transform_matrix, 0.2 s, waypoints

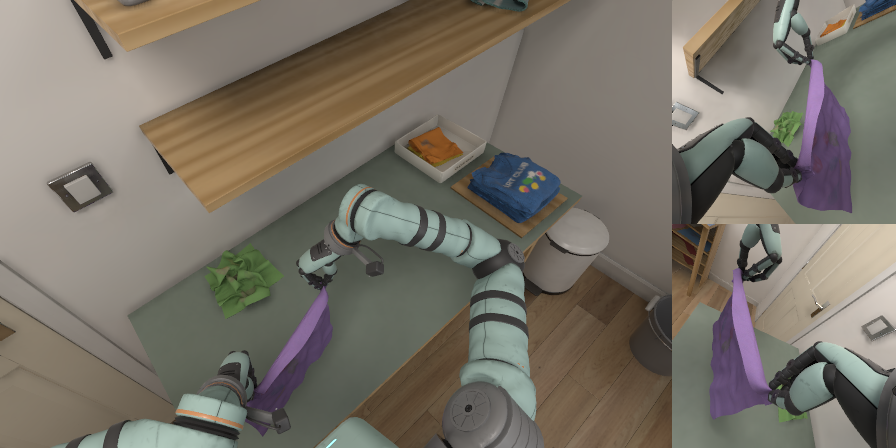R 441 -213 1073, 0 0 -100, 51 86 0, 0, tips 12 29 104, 19 39 104, 3 38 104. L 364 -12 1072, 0 0 -100, -90 44 0, 0, tips 12 -25 104, 18 -37 104, 4 -38 105. Base. Camera 103 -44 1720, 52 -34 -78, -62 -78 -7
right matrix: -0.858 0.513 -0.003 0.441 0.513 0.858 -0.001 -0.213 0.002 -0.002 -1.000 1.073; gripper: 0.000; thumb: 0.012 0.029 0.104; index: 0.019 0.039 0.104; middle: 0.003 0.038 0.104
left matrix: -0.436 -0.900 -0.001 0.364 -0.900 0.436 0.000 -0.012 0.000 0.001 -1.000 1.072; gripper: 0.000; thumb: 0.012 -0.025 0.104; index: 0.018 -0.037 0.104; middle: 0.004 -0.038 0.105
base: 0.000 0.000 0.000

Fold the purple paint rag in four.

right matrix: -0.856 0.517 -0.002 0.441 0.517 0.856 -0.002 -0.213 0.000 -0.002 -1.000 1.072; thumb: 0.013 0.037 0.101; index: 0.017 0.033 0.101; middle: 0.003 0.037 0.103
left matrix: -0.441 -0.898 -0.001 0.363 -0.898 0.441 0.000 -0.012 0.001 0.001 -1.000 1.071; thumb: 0.014 -0.037 0.101; index: 0.017 -0.032 0.102; middle: 0.004 -0.035 0.103
base: 0.000 0.001 0.000
